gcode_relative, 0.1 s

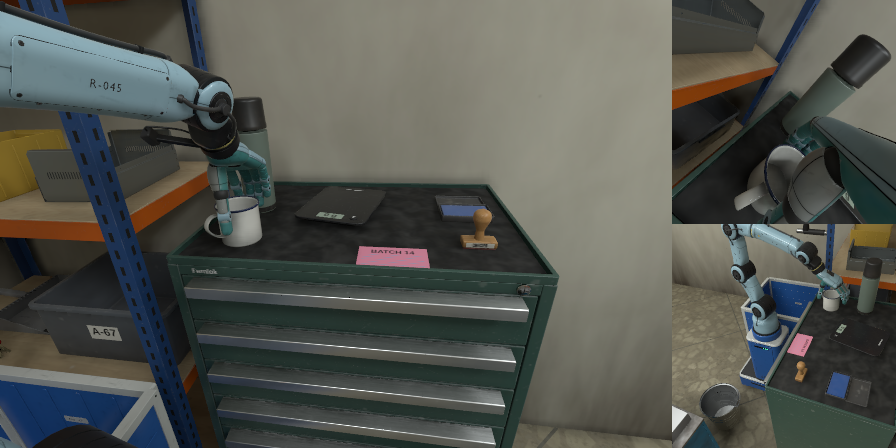R 285 428 57, 0 0 -100, -13 99 0, 108, tips 18 -7 148, 25 118 149, 5 119 149, -15 119 145, -33 118 124. Camera 594 -174 324, -16 89 -42, 99 15 -4

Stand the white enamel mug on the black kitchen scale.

G91 G1 X0.0 Y0.0 Z0.0 A0.0 B0.0 C0.0 S103.2
M100 (thumb) 0.1 3.0 0.0
M100 (index) 0.0 -3.9 -0.1
M100 (middle) 0.1 -3.8 0.0
M100 (ring) 0.1 -2.7 0.0
M100 (little) 1.0 -16.1 6.0
